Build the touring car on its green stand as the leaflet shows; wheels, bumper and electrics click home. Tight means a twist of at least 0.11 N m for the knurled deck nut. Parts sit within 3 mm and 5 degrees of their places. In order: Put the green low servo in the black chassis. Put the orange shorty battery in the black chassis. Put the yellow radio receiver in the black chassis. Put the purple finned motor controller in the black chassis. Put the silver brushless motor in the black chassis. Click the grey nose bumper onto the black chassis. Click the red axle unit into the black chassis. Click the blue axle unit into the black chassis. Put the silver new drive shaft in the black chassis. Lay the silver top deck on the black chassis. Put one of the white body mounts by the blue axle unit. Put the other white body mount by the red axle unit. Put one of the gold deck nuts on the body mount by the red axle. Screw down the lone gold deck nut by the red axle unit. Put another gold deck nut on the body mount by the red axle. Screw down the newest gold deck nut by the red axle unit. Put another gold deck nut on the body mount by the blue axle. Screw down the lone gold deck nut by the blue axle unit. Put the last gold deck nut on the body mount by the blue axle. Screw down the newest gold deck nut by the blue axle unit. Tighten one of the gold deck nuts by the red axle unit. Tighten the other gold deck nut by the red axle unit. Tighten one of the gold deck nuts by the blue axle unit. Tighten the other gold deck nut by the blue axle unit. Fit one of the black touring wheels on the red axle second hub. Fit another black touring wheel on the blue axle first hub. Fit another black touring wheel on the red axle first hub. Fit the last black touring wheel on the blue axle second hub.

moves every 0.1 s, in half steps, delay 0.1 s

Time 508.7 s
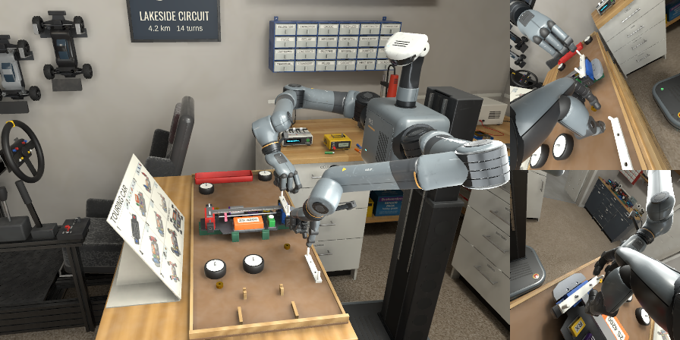C524 R524649528500600501552501415016t517523607i526569609m506544575r487540567e537593631 L537667484499600499535500406012t517474624i525436625m506456575r487460567e615580426

R499488506500566500500 Lt501495499i500503499m500500499r500500499
R499488504500568500500 Lt500498500i500499500m500500499r500501500
R499490504500568500500 Lt500498500i500502500r500500499
R501490504498566500500 Lt500495499i500504499m500500499r500500499
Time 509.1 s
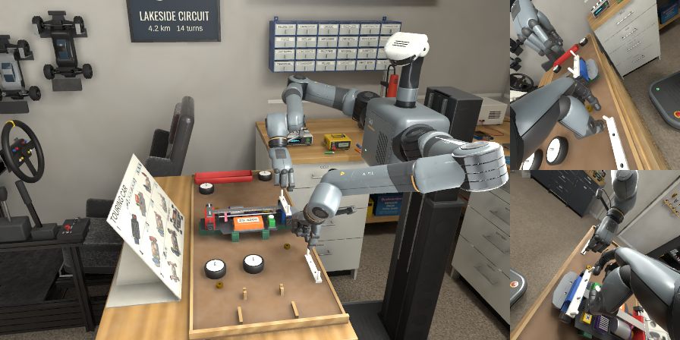C524 R523647529500600501505501400016t517523607i526569609m506544575r487540567e542585639 L538670484500600500533500405008t517472623i525438624m506456574r487460566e614581426

R501492504498566500500 Lt500499500i501500500m500500501r500499500
R499492506500566500500 Li500497500r500500501
R497492505500568502500
R497492504500568502500
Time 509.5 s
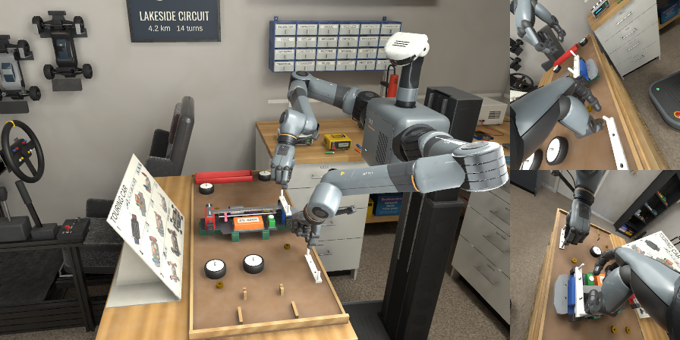C524 R524645530501600500458500409016t517523607i526569609m506544575r487540567e544583642 L538670484500600500533500405007t517470623i525438624m506456575r487460566e614581426

R498492502500568500500
R499494504500566500500e482496466
R499494504502566500500
R499494504502566500500
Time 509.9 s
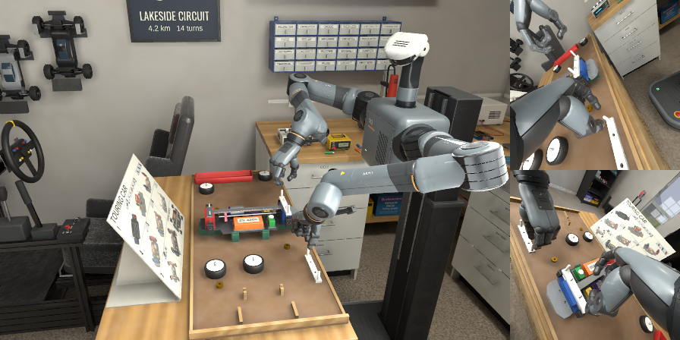C524 R523643531500600499419499441016t517523607i526569609m506544575r487540567e542584638 L538670484500600500533500405009t517471623i525436625m506456575r487460567e614581426

R497496504502566500500
R497500504502558500500
R500502502502548500500e485494454
R500506502502534500500
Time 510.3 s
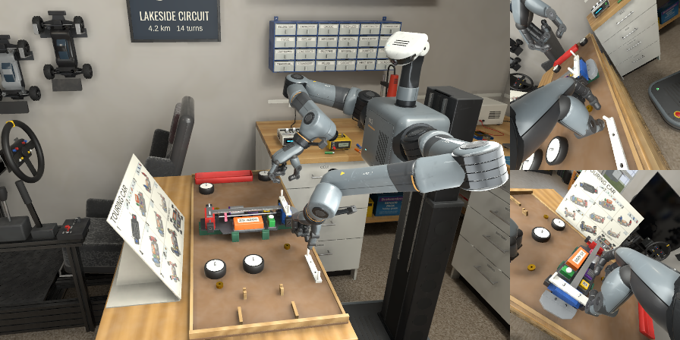C524 R523642532500600499401499484016t517523607i526569609m506544575r487540567e537584628 L538670484500600500533500405009t517471623i525436625m506456575r487460567e614580426

R500510502502520500500
hold
hold
R502500500
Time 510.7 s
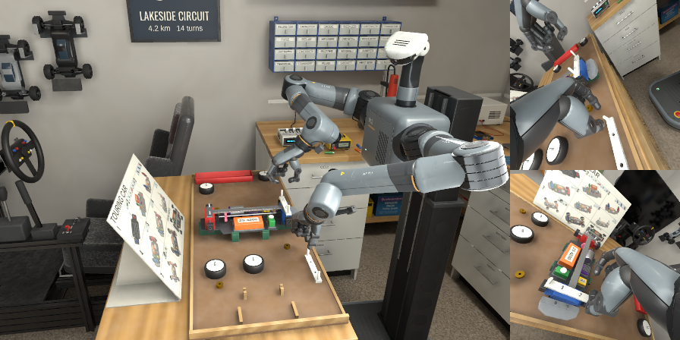C524 R522644532499600500400499501016t517523607i526569609m506544575r487540567e536584623 L538670484500600500533500405009t517471623i525436625m506456575r487460567e614580426

hold
hold
R500500500
L502508500
L502526502
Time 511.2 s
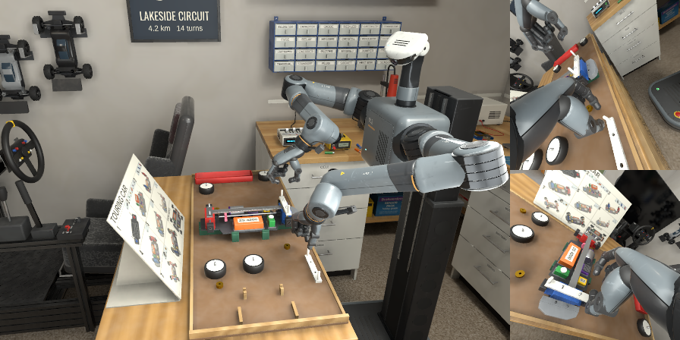C524 R523644532499600500400499501016t517523607i526569609m506544575r487540567e536584623 L538670484500600500533500405009t517471623i525436625m506456575r487460567e614580426

L502534502
L502532502
L500522500
L502510500
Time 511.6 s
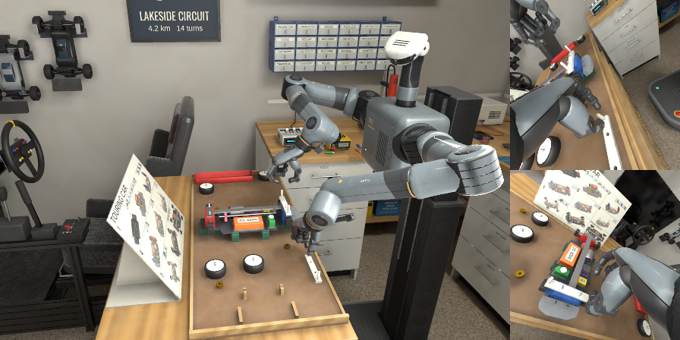C524 R523644532499600500400499501016t517523607i526569609m506544575r487540567e536584623 L539676485500600500533500405009t517471623i525436625m506456575r487460567e611583425

hold
hold
Lt500496500i500504500
hold
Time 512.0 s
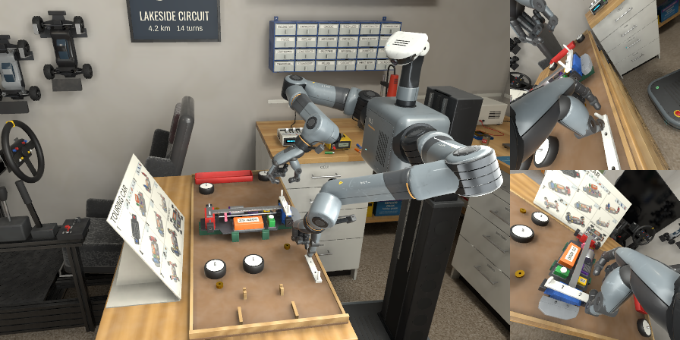C524 R523644532499600500400499501016t517523607i526569609m506544575r487540567e536584623 L539677485500600500533500405009t517471623i525436625m506456575r487460567e611583425

Lt500496500
Lt500496500i500504500
Li500504500
Lt500497500i500504500
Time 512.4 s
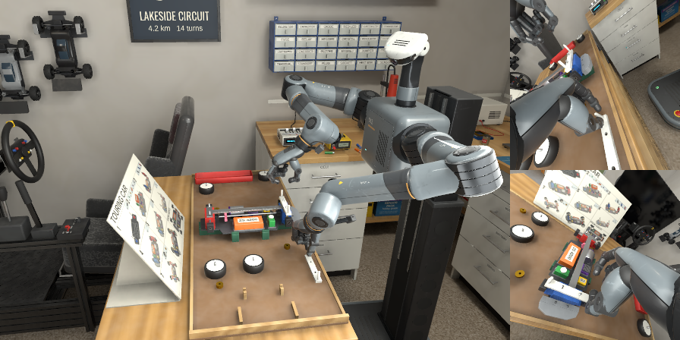C524 R523644532499600500400499501016t517523607i526569609m506544575r487540567e536584623 L539677485500600500533500405001t517466623i525441625m506456575r487460567e611583425

Lt500497500i500504500
Lt500496500i500504500
Li500504500
Lt500499499i500502499
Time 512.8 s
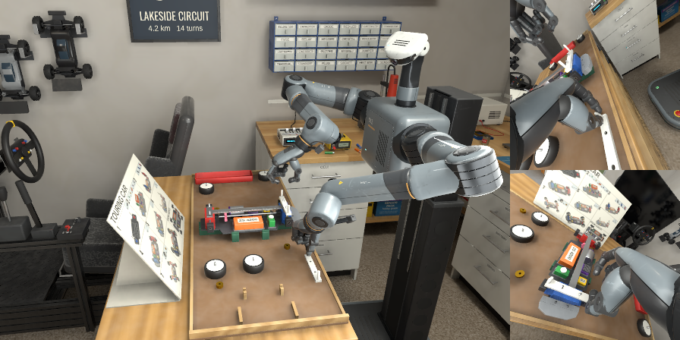C524 R523644532499600500400499501016t517523607i526569609m506544575r487540567e536584623 L539677485500600500533500405000t517464624i524444625m506456575r487460567e611583425

Lt501495498i500506497m500500497r500500498
Lt501493498i500507497r500500497
Lt501492498m500500497
L500500500m500500497r500500497
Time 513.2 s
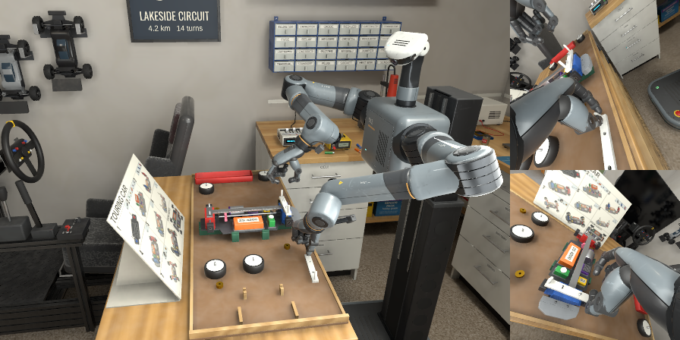C524 R523644532499600500400499501016t517523607i526569609m506544575r487540567e536584623 L539677485500600500533500405000t517463623i524446624m506456572r487460564e611583425

Lm500500497r500500497
Lt502495498m500500497
Lt502497499i500503499m500500497r500500497
L498498500t502498499m500500497r500499498
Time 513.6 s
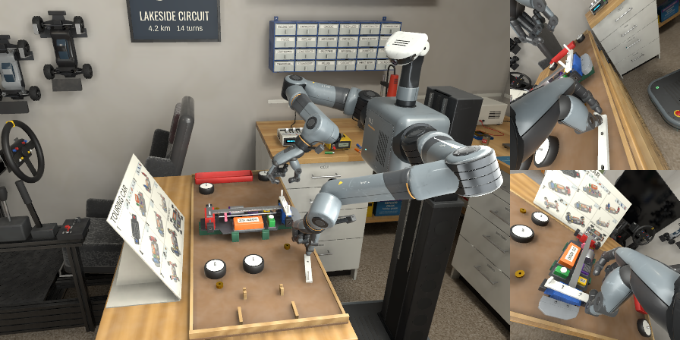C524 R523644532499600500400499501016t517523607i526569609m506544575r487540567e536584623 L539677485500600500533500405000t516463623i524446624m506456569r487460561e611583425

L494498499m500500499
L484498499r500499500
L472498496
L464498495
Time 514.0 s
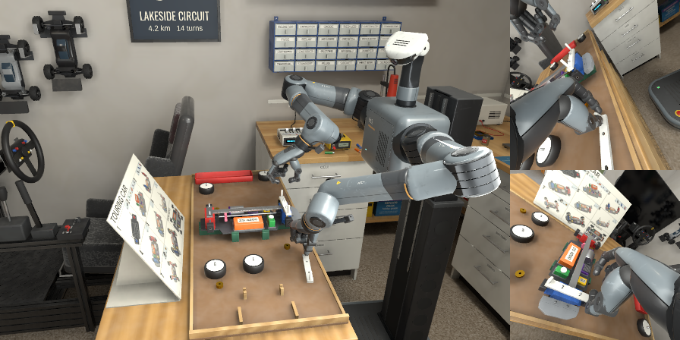C524 R523644532499600500400499501016t517523607i526569609m506544575r487540567e536584623 L536677484500600500533500405000t517464623i524445625m506456567r487459560e610584425

L464500495
L472500496
hold
hold
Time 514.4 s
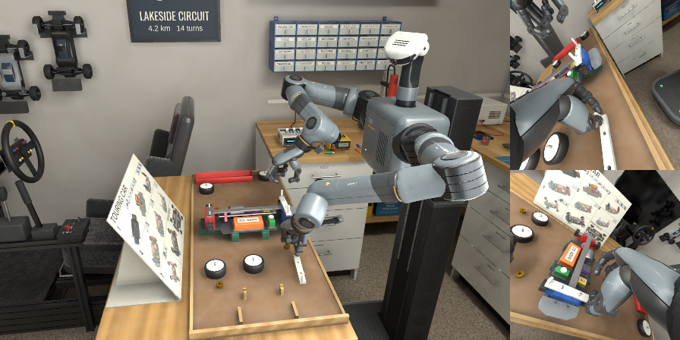C524 R522644532499600500400499501016t517523607i526569609m506544575r487540567e536584623 L530677483500600500533499405000t517464623i524445625m506456568r487459560e605586426

hold
L500500500
Lt501497499i500502499m500500501r500500501
Lt500499500i500501500
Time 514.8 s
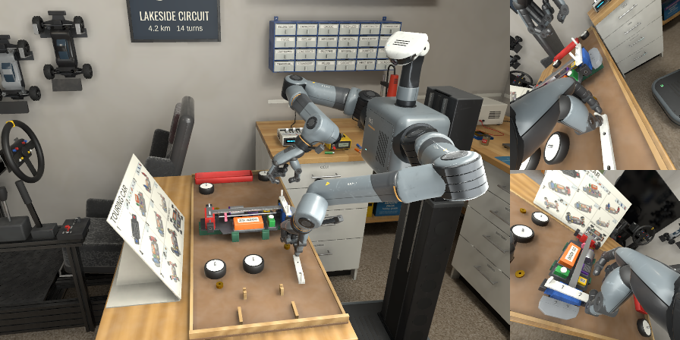C524 R523644532499600500400499501016t517523607i526569609m506544575r487540567e536584623 L530677483500600499533499405000t517464623i524445625m506456568r487459560e605586426

Lt500501500i500499500m500500499r500500499
Lt500502500i500499500m500500499r500500499
Lt500502500i500498500
Lt500503500i500497500
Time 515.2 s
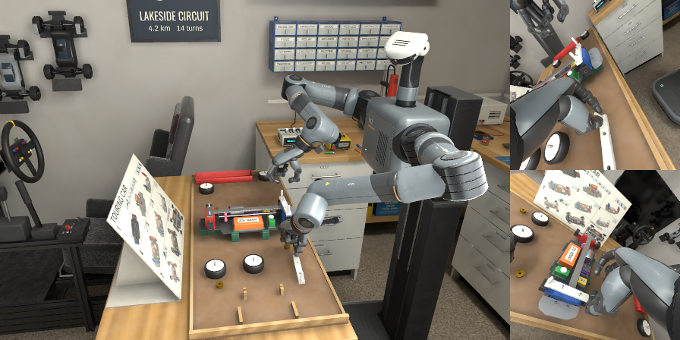C524 R523644532499600500400499501016t517523607i526569609m506544575r487540567e536584623 L530677483500600499533499405000t517465623i524444625m506456567r487459560e605586426

Lt500502500i500496500m500500501r500500501
Lm500500504r500501504
Lm500500506r500501505
Li500499500r500501505
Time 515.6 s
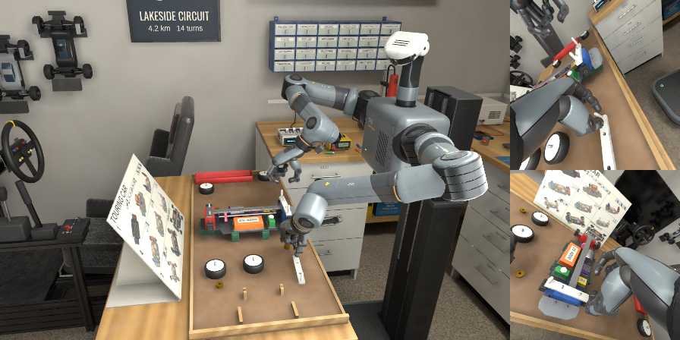C524 R523644532499600500400499501016t517523607i526569609m506544575r487540567e536584623 L530677483500600499533499405002t517467623i525440625m506456570r487459562e605586426

Lm500500504
Lr500500502
hold
R500498500 L500498500
R497492504 L500486500
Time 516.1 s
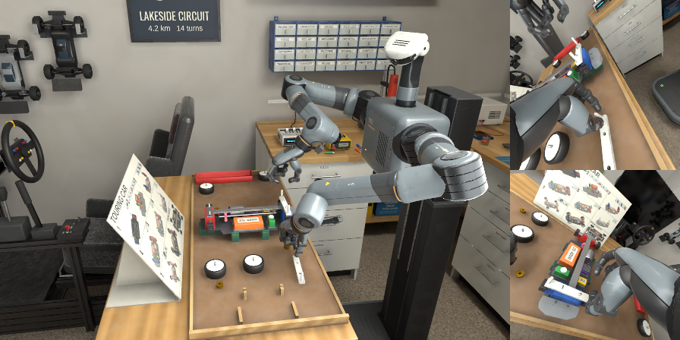C524 R523644532499600500400499501016t517523607i526569609m506544575r487540567e536584623 L530677483500600499533499405003t517467623i525440625m506456575r487460566e605586426

R490484510500498500500 L500474500500502500500
R472484527500494500500 L502466500500504500500
R451488543500488500500 L502466498500510500500
R430498561498484500500 L501476496500522500500
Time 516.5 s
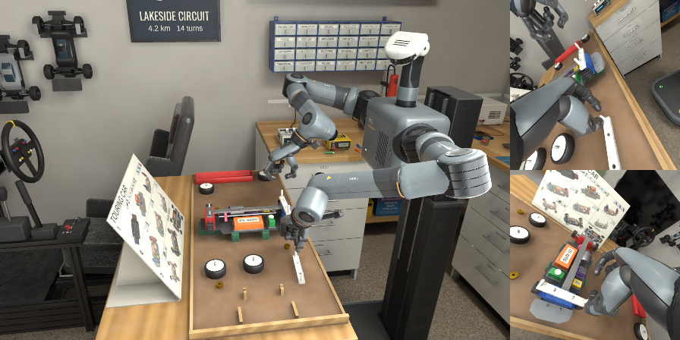C524 R518641536499600500400499498016t517523607i526569609m506544575r487540567e537583627 L530671483500600500531500405003t517467623i525440625m506456575r487460566e606584426

R418506573498482500500e540502584 L498488491500536500500
R413514576500480500500e542502576 L498496487500552500500
R411518576500478500500e540506563 L501500484500562500500
R413522576500478500500e538510555 L502504482500566498500
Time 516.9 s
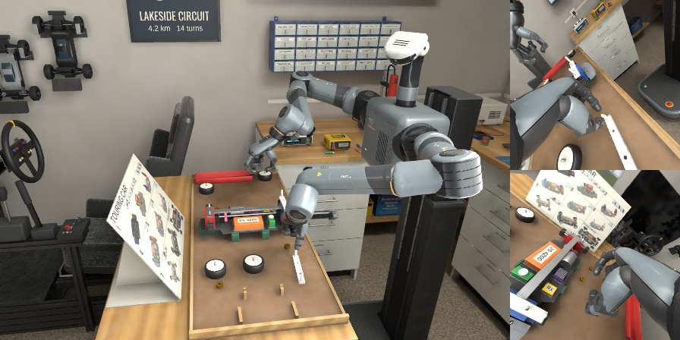C524 R501643551500600500401500483016t517523607i526569609m506544575r487540567e545583643 L530669481499600500500500400003t517467623i525440625m506456575r487460566e603585426

R416524575500480500500e531508541 L502506482498568498500
R428528565500484500500 L501506484498568500500
R443530552498488502500 L501508484498568500500
R465530532498492502500 L504510482498568500500
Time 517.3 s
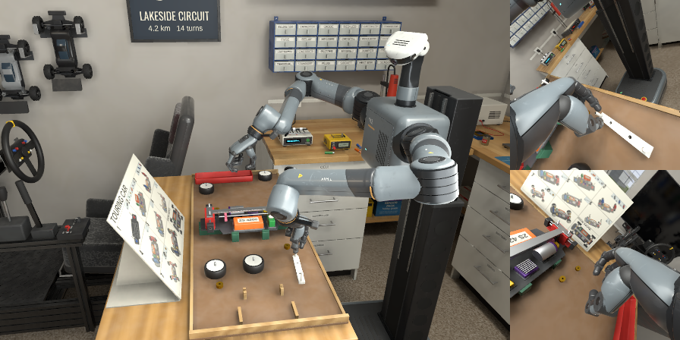C524 R484649566500600501405500470016t517523607i526569609m506544575r487540567e551585652 L530670477499600500452499412003t517467623i525440625m506456575r487460566e593590428

R483524515500496502500 L504510480498568500500
R495514503 L502512480498568500500
R502504500500500500500 L502514482498566500500
L501516486498558500500
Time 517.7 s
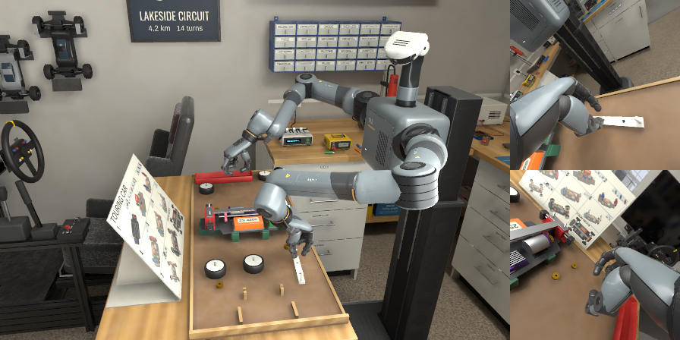C524 R480653569499600500406500467016t517523607i526569609m506544575r487540567e552587654 L531672473499600500415500447003t517467623i525440625m506456575r487460566e585595431

L500516488498548500500e475506513
L502518492498534500500
R500500498 L501516496500520500500
L503510496500508500500
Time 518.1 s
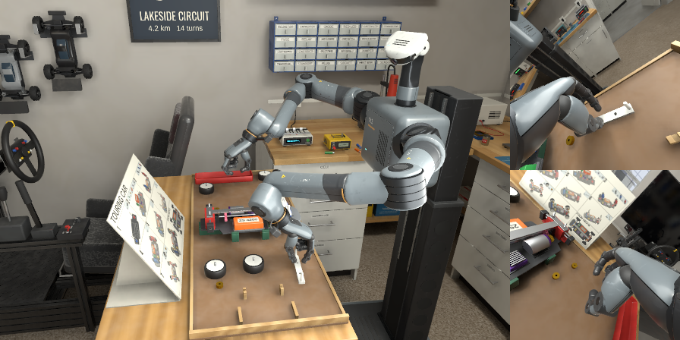C524 R480653569500600500406500467016t517523607i526569609m506544575r487540567e552587654 L531676471500600500403500476003t517467623i525440625m506456575r487460566e580597434

L500504498
hold
hold
Li500499500
Lt500505502i501493502
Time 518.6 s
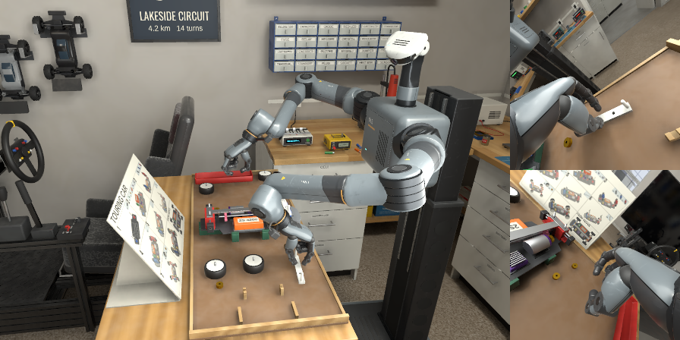C524 R480653569500600500406500467016t517523607i526569609m506544575r487540567e552587654 L531677471500600500402500478003t517467623i525440625m506456575r487460566e579598434

Lt500519503i502479503
Lt500534501i503465501
Lt500539497i503463497
Lt500529496
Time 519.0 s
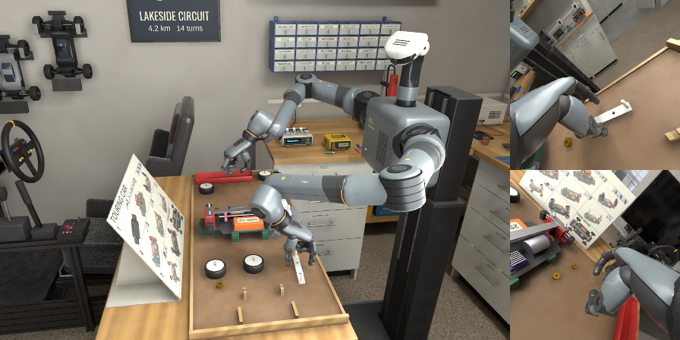C524 R480653569500600500406500467016t517523607i526569609m506544575r487540567e552587654 L531677471500600500402500478039t517490626i527413628m506456575r487460566e579598434

hold
hold
hold
Lt500498500i499507501
L500502500t500493501i499513501
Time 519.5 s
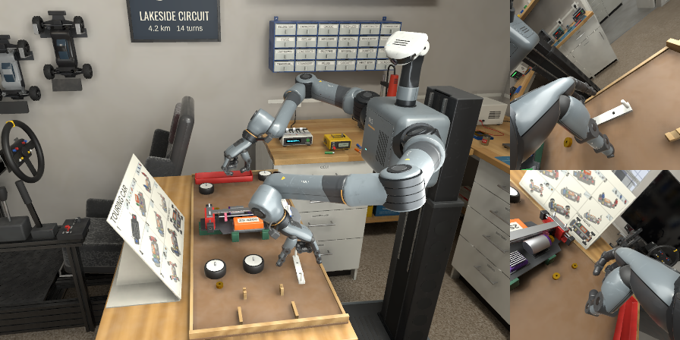C524 R480653569500600500406500467016t517523607i526569609m506544575r487540567e552587654 L531677471500600500402500478070t517512622i529395624m506456575r487460566e579598434

L500504500t500488501i498515498
L502504500t500486499i499513493
L502504500t500486493i499513487
L500504500t500486487i499512487
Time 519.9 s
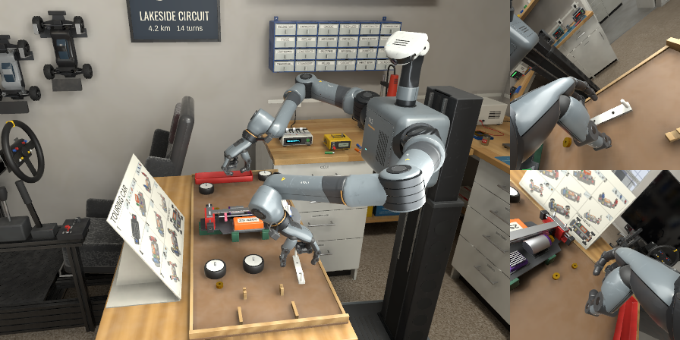C524 R480653569500600500406500467016t517523607i526569609m506544575r487540567e552587654 L531677471500600500402500478047t517499623i527414620m506456575r487460566e579598434

L500504500t500488486i499511491
L500504500t500489490i499510496
L500504500t500489496i500502499
L500504500t500493499i500501500
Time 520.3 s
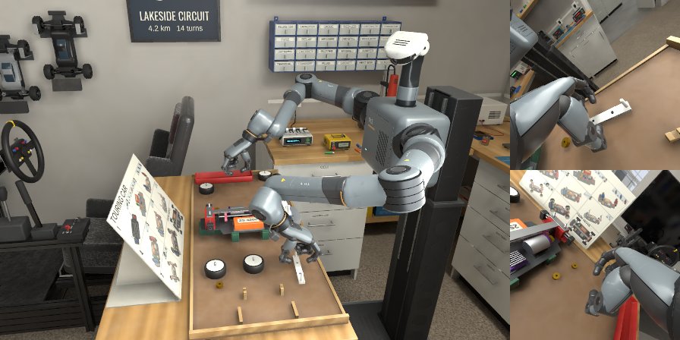C524 R480653569500600500406500467016t517523607i526569609m506544575r487540567e552587654 L531678470500600500402500478024t517483608i526429609m506456575r487460566e579598434

Lt501500499i500504499
L500504500t501502500i500503500
Lt500499500
L502504500t500497500
